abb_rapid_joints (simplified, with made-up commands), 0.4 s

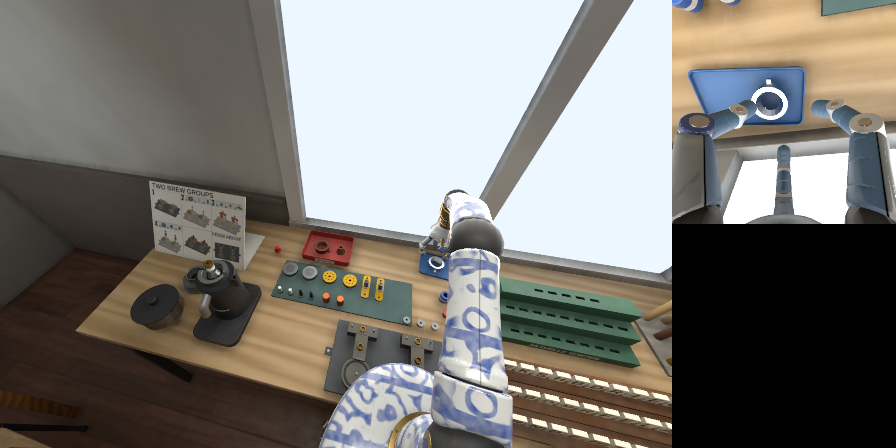R joints 3 68 -6 53 6 60 -61, 682 -62 93, 1 -1 -100, 60 80 0, 71, tips 0 -43 147, 38 22 147, -38 22 147. Torso joints 580. Base. Camera 19 168 846, 68 16 -71, 23 -97 0
MoveAbsJ [2.7,67.6,-6.2,52.6,6.0,59.6,-60.9], v10, fine, tool0;
g_MoveTo 71.0;
Set_thumb [0.0,-43.4,146.5];
Set_index [37.6,21.8,146.6];
Set_middle [-37.8,21.6,146.6];
Set_torso [579.6];
Set_base [0.0,0.0,0.0];

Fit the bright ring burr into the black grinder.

MoveAbsJ [2.6,67.6,-6.2,52.6,6.0,59.6,-60.8], v60, fine, tool0;
g_MoveTo 71.4;
Set_thumb [0.0,-43.6,146.5];
Set_index [38.1,21.4,146.6];
Set_middle [-38.1,21.8,146.7];
Set_base [0.3,-23.3,0.0];
